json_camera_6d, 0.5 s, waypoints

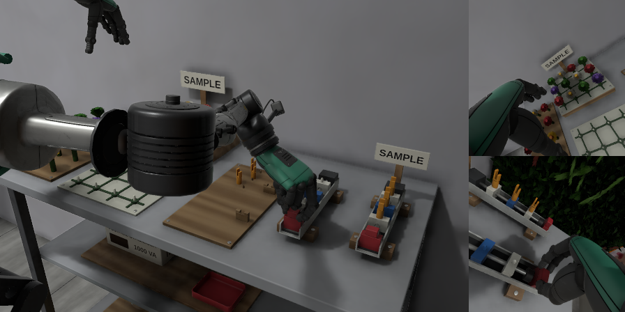R 118 106 808, 6 90 44, 81 21 -54, 18, tips 15 29 124, 25 61 126, 6 61 125, -10 43 56, -22 42 51. L -293 -260 966, 1 90 43, -45 39 -80, 96, tips 15 12 123, 21 -106 124, 4 -106 125, -13 -107 122, -28 -104 102. Base. Camera 514, -1 -90 -43
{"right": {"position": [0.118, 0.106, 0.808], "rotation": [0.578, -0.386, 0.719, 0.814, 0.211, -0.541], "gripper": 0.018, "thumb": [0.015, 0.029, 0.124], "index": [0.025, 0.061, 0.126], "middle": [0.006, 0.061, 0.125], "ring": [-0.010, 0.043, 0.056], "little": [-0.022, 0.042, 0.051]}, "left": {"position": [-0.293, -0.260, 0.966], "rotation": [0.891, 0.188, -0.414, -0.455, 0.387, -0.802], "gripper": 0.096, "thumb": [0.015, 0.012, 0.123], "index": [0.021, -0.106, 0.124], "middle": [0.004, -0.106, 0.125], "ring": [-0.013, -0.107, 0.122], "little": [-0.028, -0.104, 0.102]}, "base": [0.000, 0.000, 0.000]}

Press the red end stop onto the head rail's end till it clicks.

{"right": {"position": [0.117, 0.101, 0.807], "rotation": [0.575, -0.373, 0.728, 0.817, 0.213, -0.536], "gripper": 0.003, "thumb": [0.017, 0.047, 0.118], "index": [0.022, 0.049, 0.122], "middle": [0.006, 0.053, 0.122], "ring": [-0.010, 0.042, 0.056], "little": [-0.021, 0.041, 0.052]}, "left": {"position": [-0.291, -0.261, 0.967], "rotation": [0.891, 0.189, -0.414, -0.455, 0.386, -0.803], "gripper": 0.096, "thumb": [0.015, 0.012, 0.123], "index": [0.021, -0.106, 0.124], "middle": [0.004, -0.106, 0.125], "ring": [-0.013, -0.107, 0.122], "little": [-0.028, -0.104, 0.102]}, "base": [0.000, 0.000, 0.000]}
